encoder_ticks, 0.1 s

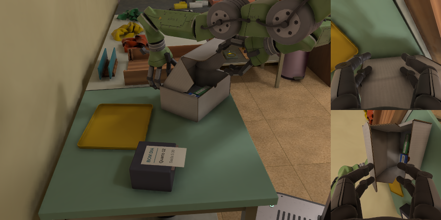R joints -72 -56 71 87 82 110 41, 375 -10 213, 87 -18 -46, -45 10 -89, 52, tips 18 -35 147, 18 34 147, -18 34 147, -18 -36 146. L joints -17 37 33 16 45 -106 125, 611 -18 84, -8 -18 -98, -26 -95 19, 67, tips 18 42 147, 18 -41 147, -18 -42 147, -18 43 146. Torso joints 759. Base. Camera 151 911 615, 38 -75 -54, -91 -42 -5
1226,1411,2858,3042,2984,3304,2510,52,18,-35,147,18,34,147,-18,34,147,-18,-36,146,1851,2471,2421,2234,2554,844,3469,67,18,42,147,18,-41,147,-18,-42,147,-18,43,146,759,0,0,2048

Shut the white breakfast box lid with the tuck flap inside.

1266,1400,2908,3074,3040,3342,2410,52,18,-34,146,18,34,147,-18,34,146,-18,-35,146,1851,2471,2424,2232,2555,844,3467,68,18,42,147,18,-42,147,-18,-43,147,-18,43,146,759,0,0,2048
